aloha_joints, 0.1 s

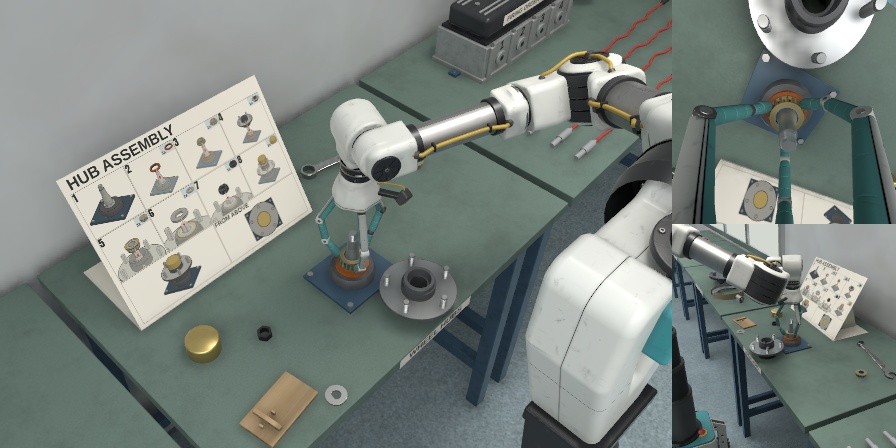R joints 60 41 -84 109 64 -84 -21, 514 -133 55, 0 2 -100, 0 100 2, 43, tips 0 -24 198, 26 15 199, -25 16 199. Torso joints 480. Base. Camera -103 490 1043, 51 -48 -72, -68 -73 0
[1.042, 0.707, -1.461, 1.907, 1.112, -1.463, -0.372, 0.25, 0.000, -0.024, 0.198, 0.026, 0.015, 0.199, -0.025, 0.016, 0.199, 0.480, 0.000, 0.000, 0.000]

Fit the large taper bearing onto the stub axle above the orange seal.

[1.024, 0.698, -1.475, 1.881, 1.090, -1.436, -0.379, 0.16, 0.000, -0.009, 0.194, -0.001, 0.004, 0.191, 0.003, 0.004, 0.190, 0.481, 0.000, 0.000, 0.000]
